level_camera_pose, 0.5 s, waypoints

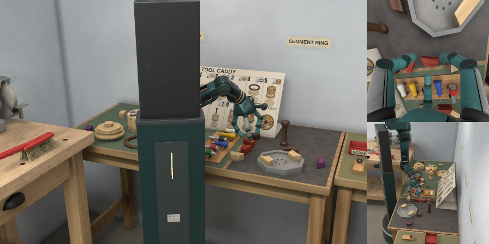R 255 671 1641, 22 98 0, -89 20 -41, 58, tips 0 -38 152, 32 19 153, -32 19 152. Base. Camera 760, -1 35 94, 100 2 0
R564668660522598500411520459058t500500500i500500500m500500500 B500500500

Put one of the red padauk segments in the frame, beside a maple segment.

R563672662500600500408500461058t500500501
